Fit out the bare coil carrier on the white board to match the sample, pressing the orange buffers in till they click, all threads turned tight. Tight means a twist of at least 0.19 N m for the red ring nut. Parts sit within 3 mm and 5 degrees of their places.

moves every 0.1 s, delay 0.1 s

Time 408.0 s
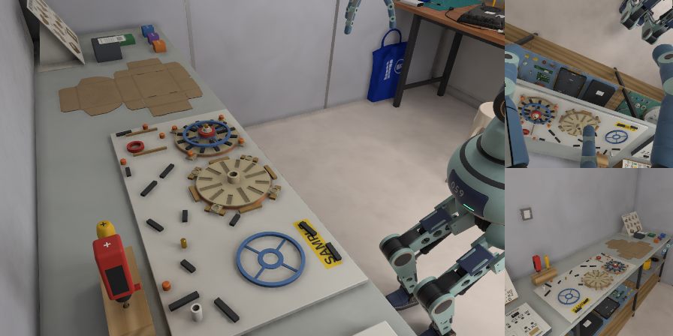C537 R578587532500600500531500405142t500418647i571541647m429541647e646529479

hold
R500497500
R500490500e501491501
R500482500e501482501
R499477500e501478502
R499476500e500480502
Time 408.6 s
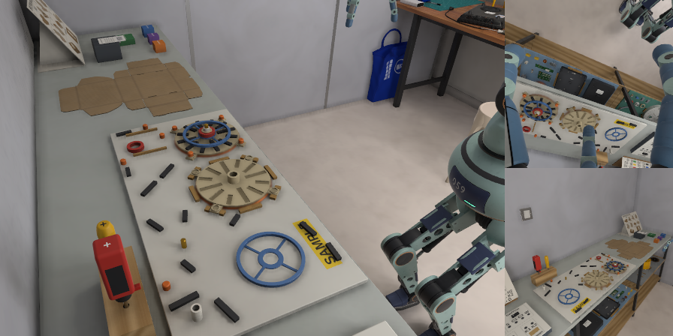C537 R578581532500600500531500405142t500418647i571541647m429541647e647525480

R500477500e501480501
R500482500e501479500
R500490500e501483500
hold
hold
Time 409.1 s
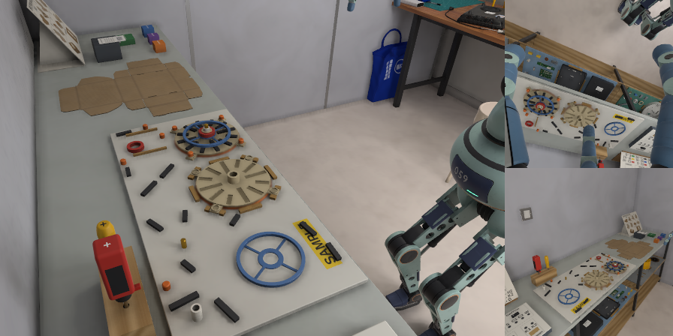C537 R577572532500600500531500405142t500418647i571541647m429541647e647514480

hold
hold
hold
B503500500
B512500500
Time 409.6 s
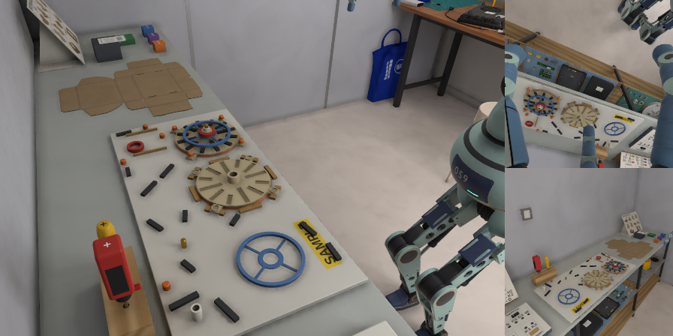C537 R578572532500600500531500405142t500418647i571541647m429541647e646514480

B525500500
B538500500
B548501500
B555501500
B560501500
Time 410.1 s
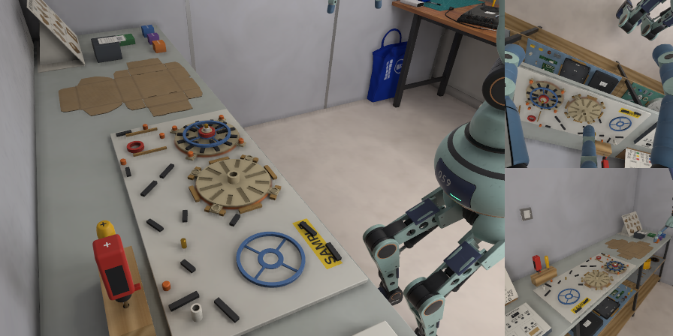C537 R558572525500600500531500405142t500418647i571541647m429541647e627514473

B563501500
B564501501
B562500501
B558500500
B551500500
